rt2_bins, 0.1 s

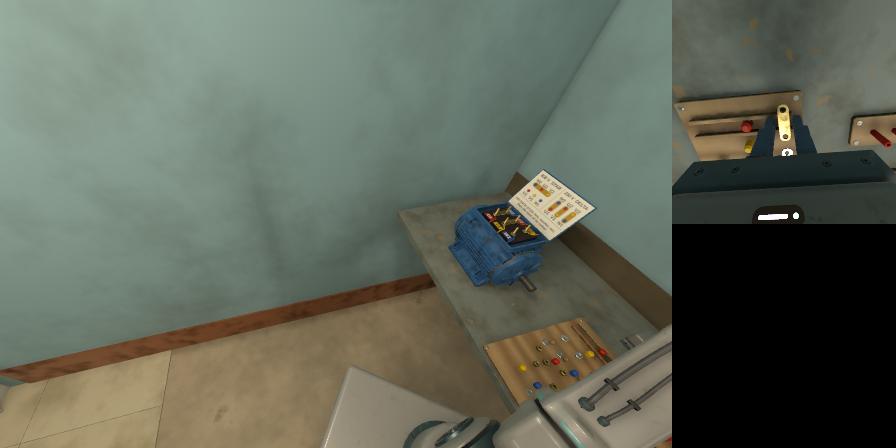R 443 -415 20, 0 1 -100, -81 -59 0, 23. Base. Camera -2 181 749, 64 26 -73, 38 -92 0

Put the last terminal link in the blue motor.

0 128 128 128 128 128 128 255 128 128 128
